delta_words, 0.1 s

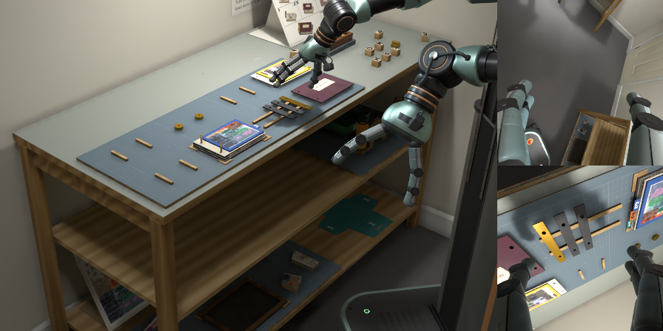R 138 906 1887, -47 88 9, -75 -34 -57, 126, tips 0 -73 145, 12 72 147, -12 72 147. L 236 726 1120, -50 77 -40, -87 -40 30, 126, tips 0 75 145, 12 -74 147, -12 -74 147. Base. Camera 1008, 1 53 85, 100 -1 0

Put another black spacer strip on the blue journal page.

R left 14 down 1 near 8 tipnear 17 cw 19 tipright 2t500500500i500500500m500500500 L right 0 tipaway 0 B500500500
